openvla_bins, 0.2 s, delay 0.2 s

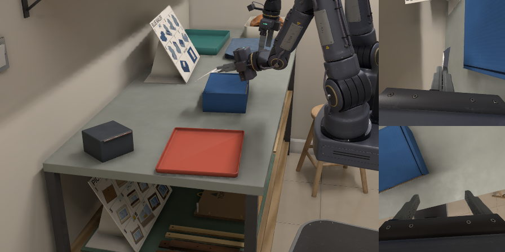R 306 -321 2027, -11 89 45, 42 -37 83, 95. L 114 -208 1805, -85 12 51, 28 92 26, 0. Base. Camera 1540, -2 -91 -40

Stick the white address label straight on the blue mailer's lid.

128 128 128 128 128 128 221 132 126 131 128 128 128 1 128 128 128
